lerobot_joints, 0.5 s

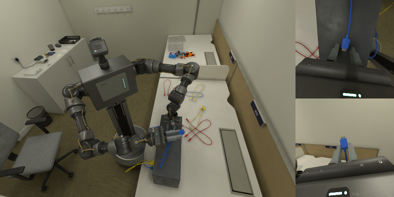R joints 62 9 -52 84 -19 -6 -133, 674 131 506, 45 89 12, 86 -46 19, 20. L joints 93 44 -107 116 -62 -10 -70, 492 234 216, 16 -19 -97, -77 -63 0, 35. Torso joints 810. Base. Camera 924 -139 1127, -63 31 -71, 52 85 -9
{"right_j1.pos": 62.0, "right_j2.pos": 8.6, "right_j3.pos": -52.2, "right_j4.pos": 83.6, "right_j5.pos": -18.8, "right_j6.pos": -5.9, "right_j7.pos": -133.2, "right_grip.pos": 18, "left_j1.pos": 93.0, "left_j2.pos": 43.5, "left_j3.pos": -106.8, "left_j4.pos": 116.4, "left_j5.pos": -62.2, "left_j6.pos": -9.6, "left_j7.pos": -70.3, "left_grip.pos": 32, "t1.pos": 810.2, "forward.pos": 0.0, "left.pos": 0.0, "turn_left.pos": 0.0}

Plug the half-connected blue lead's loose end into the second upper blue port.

{"right_j1.pos": 62.0, "right_j2.pos": 8.6, "right_j3.pos": -52.2, "right_j4.pos": 83.6, "right_j5.pos": -18.8, "right_j6.pos": -5.9, "right_j7.pos": -133.2, "right_grip.pos": 0, "left_j1.pos": 93.8, "left_j2.pos": 43.6, "left_j3.pos": -106.5, "left_j4.pos": 116.8, "left_j5.pos": -62.8, "left_j6.pos": -8.8, "left_j7.pos": -69.9, "left_grip.pos": 0, "t1.pos": 810.3, "forward.pos": 0.0, "left.pos": 0.0, "turn_left.pos": 0.0}
